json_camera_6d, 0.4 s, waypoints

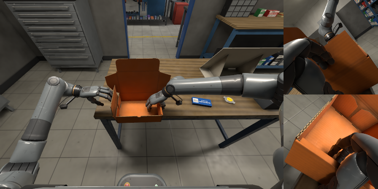R 90 91 681, 8 65 75, -100 5 6, 57, tips 17 11 123, 27 89 124, 6 81 124, -15 76 121. L -202 39 609, 57 51 64, -82 43 39, 58, tips 17 -9 124, 27 -84 125, 6 -84 125, -16 -84 121. Base. Head 0 49. Camera 1391, 0 -66 -75
{"right": {"position": [0.090, 0.091, 0.681], "rotation": [0.000, 0.756, -0.654, -0.997, 0.051, 0.058], "gripper": 0.057, "thumb": [0.017, 0.011, 0.123], "index": [0.027, 0.089, 0.124], "middle": [0.006, 0.081, 0.124], "ring": [-0.015, 0.076, 0.121]}, "left": {"position": [-0.202, 0.039, 0.609], "rotation": [0.078, 0.743, -0.665, -0.816, 0.431, 0.385], "gripper": 0.058, "thumb": [0.017, -0.009, 0.124], "index": [0.027, -0.084, 0.125], "middle": [0.006, -0.084, 0.125], "ring": [-0.016, -0.084, 0.121]}, "base": [0.000, 0.000, 0.000], "head": [0.001, 0.850]}

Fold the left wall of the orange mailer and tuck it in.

{"right": {"position": [0.097, 0.100, 0.691], "rotation": [0.000, 0.757, -0.654, -0.993, 0.078, 0.091], "gripper": 0.054, "thumb": [0.017, 0.011, 0.123], "index": [0.026, 0.081, 0.125], "middle": [0.006, 0.081, 0.124], "ring": [-0.016, 0.076, 0.121]}, "left": {"position": [-0.173, 0.034, 0.610], "rotation": [0.078, 0.745, -0.663, -0.814, 0.432, 0.389], "gripper": 0.061, "thumb": [0.017, -0.009, 0.124], "index": [0.027, -0.084, 0.125], "middle": [0.006, -0.085, 0.125], "ring": [-0.016, -0.085, 0.121]}, "base": [0.000, 0.000, 0.000], "head": [0.012, 0.851]}
